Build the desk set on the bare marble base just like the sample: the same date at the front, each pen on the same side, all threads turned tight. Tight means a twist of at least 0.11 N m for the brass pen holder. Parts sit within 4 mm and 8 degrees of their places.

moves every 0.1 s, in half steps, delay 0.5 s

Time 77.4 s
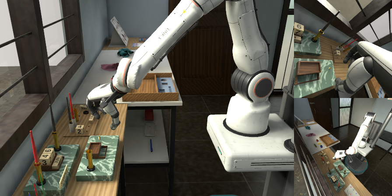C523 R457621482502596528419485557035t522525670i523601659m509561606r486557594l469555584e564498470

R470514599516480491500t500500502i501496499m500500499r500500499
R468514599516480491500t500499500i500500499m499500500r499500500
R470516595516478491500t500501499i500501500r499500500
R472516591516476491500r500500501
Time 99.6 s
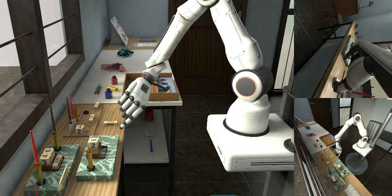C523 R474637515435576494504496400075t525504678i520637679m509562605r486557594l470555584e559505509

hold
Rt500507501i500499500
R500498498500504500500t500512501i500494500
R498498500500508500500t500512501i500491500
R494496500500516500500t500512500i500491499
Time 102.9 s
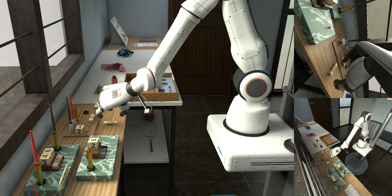C523 R459633519485576563402499479048t521519677i521614678m509562606r486557594l469555585e562498482

hold
R502498500500500500500
hold
hold
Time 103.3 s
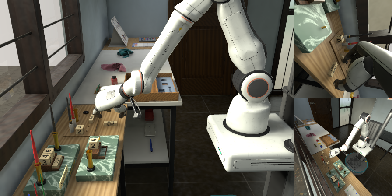C523 R458634519497576565400499496048t521519677i521614678m509562606r486557594l469555585e557500480

R502508502500498500500
R502518504
R500524504500496500500
R500522502
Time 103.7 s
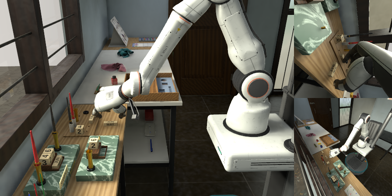C523 R458634519498575566400499498048t521519677i521614678m509562606r486557594l469555585e556501479

R502520502500498500500
R500516502500498500500
R500512500
R502508500
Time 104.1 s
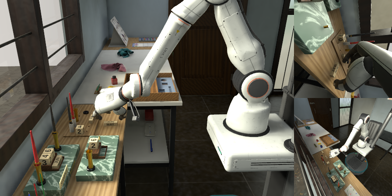C523 R457637519497575566400499497048t521519677i521614678m509562606r486557594l469555585e554502480

R502502500
hold
hold
Rt500503500i500497500
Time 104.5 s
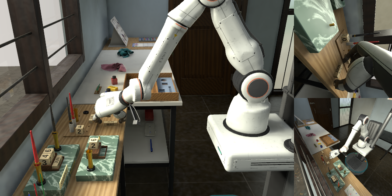C523 R457641520496575566400500495048t521519677i521614678m509562606r486557594l469555585e551503480

Rt500509500i500492500
Rt500502500i500499500
Rt500505500i501495500m500500498r500500498l501500498
Rt500501500i500497500m499500500r500500499l501500500
Rt500504500i500495500m500500501r500500501
Rt500501500i500499500m500500501r500500501
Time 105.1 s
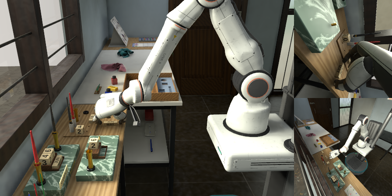C523 R457642520496575566400500495047t521520677i521613678m509562606r486557594l469555585e550504480

Rt500505499i500495499m500500499r500500499l500500499
Rt501510499i501490499m500500495r500500496l500500496
Rt501513498i501487498r500500496l501501496
Ri501488498m500500495r500500496l501501496
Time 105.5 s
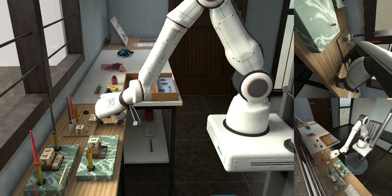C523 R457642520496575566400500495038t521525677i522607678m509562605r486557593l470555584e550504480

Rt500514498i501487498m500500495r500500496l501501496
Rr500501496
Rm500500496r500501496l501501497
Rt501513498m500500496r500501496l500501497
hold
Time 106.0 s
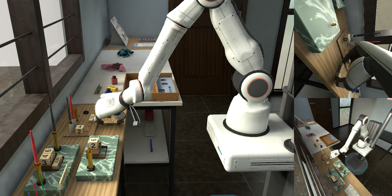C523 R457642520496575566400500495035t522527677i521605678m509562601r486557590l470556581e550504480

R502494500m500500496r500501496l500501497
R502488500
R502478498500498500500m500501497r499502498l500501498
R502468494500492500500
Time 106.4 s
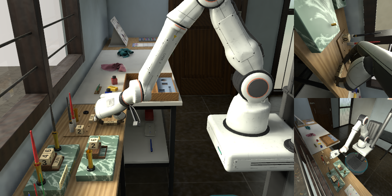C523 R457642520496575566400500495035t521527677i521605678m509562595r486557585l470557577e550504480

R505460482500480500500m500502499r499502499l500501499
R507456472500470500500
R512460462500466500500
R512466456498466500500
